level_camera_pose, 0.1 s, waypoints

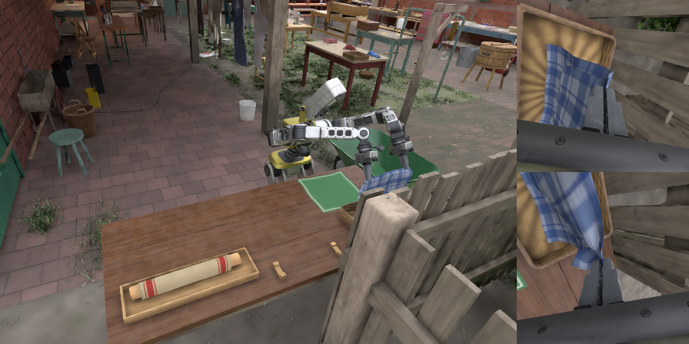R 553 807 1205, 16 82 -56, 36 -57 -74, 3. L 775 805 1314, 35 82 -46, 36 -57 -74, 2. Base. Camera 1079, 3 55 83, 100 -5 0
R638702551516582444536443426003 L694701578535582454536443426002 B500500500

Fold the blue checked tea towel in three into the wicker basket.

R642709543514582445535444425000 L698709570533582454535444425000
